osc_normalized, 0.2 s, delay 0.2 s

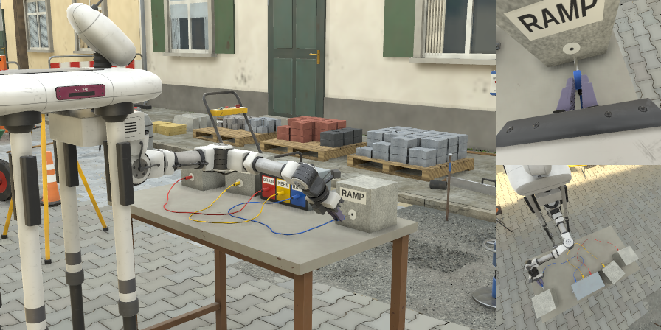R 789 -372 859, 70 -3 -71, -4 -100 0, 12. Base. Camera -765 -1611 1440, 67 72 -20, 73 -68 -1

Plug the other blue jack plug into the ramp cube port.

[0.002, 0.000, -0.001, -0.003, 0.003, 0.003, 1.00, 0.000, 0.000, 0.000]
